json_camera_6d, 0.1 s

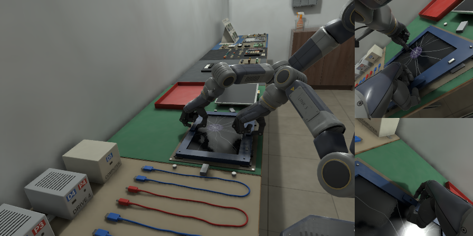R 67 39 917, 10 90 43, -94 -6 34, 11, tips 18 28 107, 18 66 108, 6 43 74, -10 40 66, -21 39 60. L 248 63 822, 10 90 42, 94 6 -34, 11, tips 17 -28 106, 18 -65 107, 6 -43 74, -10 -40 66, -21 -39 59. Base. Camera 444, -10 -90 -42
{"right": {"position": [0.067, 0.039, 0.917], "rotation": [-0.329, 0.433, -0.839, -0.939, -0.059, 0.338], "gripper": 0.011, "thumb": [0.018, 0.028, 0.107], "index": [0.018, 0.066, 0.108], "middle": [0.006, 0.043, 0.074], "ring": [-0.010, 0.040, 0.066], "little": [-0.021, 0.039, 0.060]}, "left": {"position": [0.248, 0.063, 0.822], "rotation": [0.334, -0.429, 0.839, 0.938, 0.061, -0.342], "gripper": 0.011, "thumb": [0.017, -0.028, 0.106], "index": [0.018, -0.065, 0.107], "middle": [0.006, -0.043, 0.074], "ring": [-0.010, -0.040, 0.066], "little": [-0.021, -0.039, 0.059]}, "base": [0.000, 0.000, 0.000]}

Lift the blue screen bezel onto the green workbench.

{"right": {"position": [0.067, 0.039, 0.918], "rotation": [-0.329, 0.433, -0.839, -0.939, -0.059, 0.338], "gripper": 0.011, "thumb": [0.018, 0.028, 0.107], "index": [0.018, 0.065, 0.108], "middle": [0.006, 0.043, 0.074], "ring": [-0.010, 0.040, 0.066], "little": [-0.021, 0.039, 0.060]}, "left": {"position": [0.248, 0.064, 0.822], "rotation": [0.334, -0.429, 0.839, 0.938, 0.062, -0.342], "gripper": 0.011, "thumb": [0.017, -0.028, 0.106], "index": [0.018, -0.065, 0.107], "middle": [0.006, -0.043, 0.074], "ring": [-0.010, -0.040, 0.066], "little": [-0.021, -0.039, 0.059]}, "base": [0.000, 0.000, 0.000]}
